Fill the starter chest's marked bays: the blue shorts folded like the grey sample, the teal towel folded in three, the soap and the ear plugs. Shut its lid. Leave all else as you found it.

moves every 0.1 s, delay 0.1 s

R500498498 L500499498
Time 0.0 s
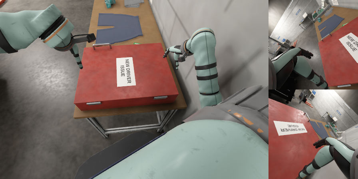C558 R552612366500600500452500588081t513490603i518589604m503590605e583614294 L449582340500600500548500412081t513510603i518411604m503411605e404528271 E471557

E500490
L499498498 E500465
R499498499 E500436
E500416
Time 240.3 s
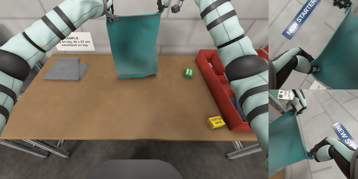C551 R533548399500587548435463567000t511542602i517538603m503546607e581556312 L477556399499587549483548414000t514469605i519456606m503463605e422551309 E500549

R500516479495500500500 L500517478496500499500
R500517479495500500500 L500518478495500500500
R501518479496500500500 L499518479495500500500
R501518479496500500500 L500518479496500500500
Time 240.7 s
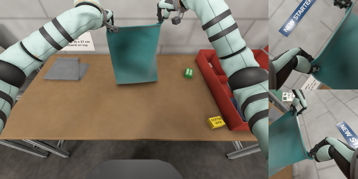C551 R533557389500590543435467569000t511542602i517538603m503546606e587565308 L477565389500590543484542411000t514470605i519456606m503463605e416557306 E500549

R501518480495500500500 L500520479496500500500
R500519480495500500500 L500520480495500500500
R500519480496500500500 L500520481495500500500
R501519481496499500500 L500521480496500500500
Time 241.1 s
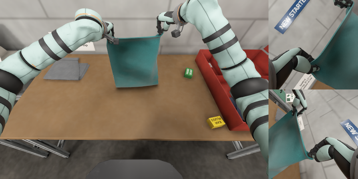C551 R533566381500593538435471571000t511542602i517538603m503546606e592571305 L477574380499593537483537409000t514470605i519456606m503463605e413562304 E500549

R501519481496499499500 L500520480496500500500
R501520480495500499500 L500520480495500500500
R500520480495500500500 L500520480495500500500
R500519481496500500500 L500521480496500499500e494508494
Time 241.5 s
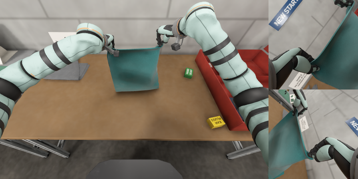C551 R533575373500595532435476572000t511542602i517538603m503546606e595577301 L478583372499595532483531407000t514470605i519456606m503463605e410566302 E500549

R501519481496500500500 L500521480496500499500
R501519480496500500500 L500519480496500500500
R500519480495500500500 L500520480495500500500
R500518480495500500500 L500519479495500500500
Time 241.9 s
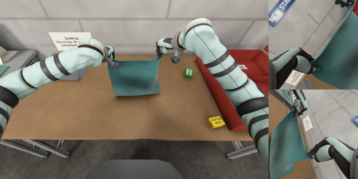C551 R533584365500596526435480574000t511542602i517538603m503546606e599582296 L478592364500596526483526405000t514470605i519456606m503463605e407570299 E500549

R500518480495500500500 L500519479495500500500
R501518480495500499500 L500519480495499500500
R501518480495499499500 L499518480495500500500
R500518480495499500500e503512489 L500518480495500500500
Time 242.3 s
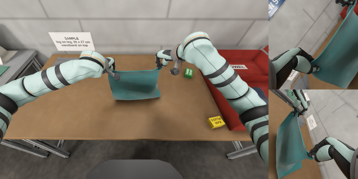C551 R534593356500598520435485575000t511542602i517538603m503546606e602586292 L478601355500598520483519403000t514470605i519457606m503463605e405574296 E500549

R500518480495500500500 L500518480496500500500
R500518480495500500500 L499518480496500500500
R500518480495500500500 L499518480495500500500
R500518480495500500500 L500518481495500500500
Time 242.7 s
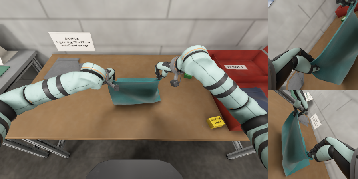C551 R534600349500599514435490575000t511542602i517538603m503546606e603591288 L478609348500599514484514402000t514470605i518457606m503463605e404578294 E500549

R500518481495500500500 L500518481495500500500
R500518481496500500500 L500518480495500500500
R501518480496500500500 L500518480495500500500
R501518480495500500500 L500518481496500500500
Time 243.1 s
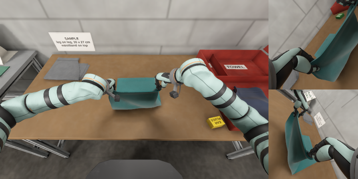C551 R534610339500600506435495576000t511542602i517538603m503546606e606596281 L478619339500600506484506402000t514470605i518457606m504463605e403583289 E500549

R500518480495500500500 L500518481496500500500
R500517481495500499500e501510488 L499517481495500500500
R500515483496500499500e500510490 L499515483496500500500
R500513486497499500500 L500513485497500500500e498504497
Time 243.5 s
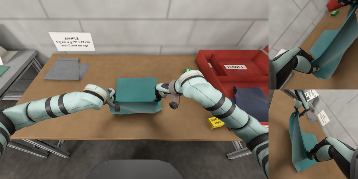C551 R534618331501600500435501576000t511542602i517538603m503546606e607600276 L478627331501600500484500401000t514470605i518457606m504463605e402588286 E500549

R500509489497499500500 L500510489497500500500e499502498
R500505492498500500500 L500506492
R500503495
L499500498
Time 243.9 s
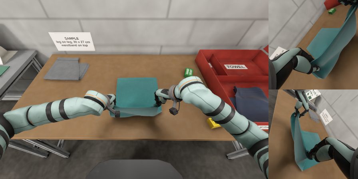C551 R534622328500600497435503576000t511542602i517538603m503546606e607601273 L478630327501600497484497401000t514470605i518457606m504463605e402589285 E500549

L499499499
hold
hold
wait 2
R501502502500503500500 L500502502499500501500
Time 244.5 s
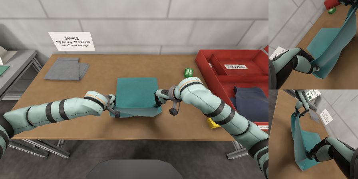C551 R534622328500600497435503576000t511542602i517538603m503546606e607601273 L478630327501600497484497401000t514470605i518457606m504463605e402589285 E500549

R501505506499507500500 L500505506498500501500
R501509510499511499500 L500509509497500500500
R500512513499513499500 L500512512496501500500
R500514515499515499500 L500514514496500500500
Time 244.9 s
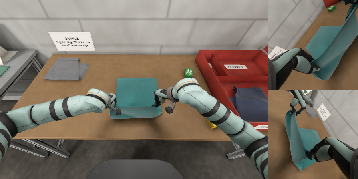C551 R534626332501600495447505585000t511542602i517538603m503546606e604603274 L478635331500600493483493402000t514470605i518457606m504463605e404589286 E500549

R501514516500517499500 L500515515496500499500
R501515516500517499500 L500515516496500499500
R501515516499517499500 L500515516496500500500
R501515516499517499500 L500515516496500500500
